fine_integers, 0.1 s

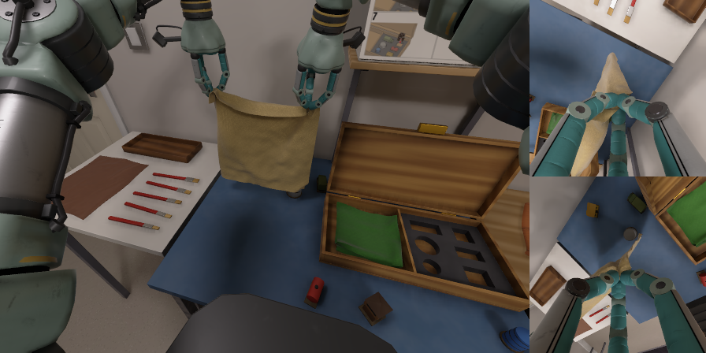R 606 51 342, 25 11 -96, -93 -23 -27, 0, tips 0 -6 147, 7 7 147, -4 4 146. L 610 297 344, 7 1 -100, 58 81 5, 0, tips 0 6 148, 6 -3 148, -10 -4 147. Base. Head 15 40. Camera 109 24 525, 74 20 -65, 26 -97 0
60622,5124,34152,-22826,17719,-1906,0,0,-589,14731,735,727,14675,-423,389,14648,61006,29732,34401,9407,29305,527,0,0,571,14751,604,-293,14761,-984,-429,14708,0,0,0,2609,6967

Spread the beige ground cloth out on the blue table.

60623,5119,34154,-22827,17719,-1906,1413,0,1209,13664,-1211,-689,13228,1514,-868,13161,61003,29737,34403,9408,29307,526,1716,0,-1363,13602,-1747,997,13061,1356,854,13132,5,-9,-1,2601,6966
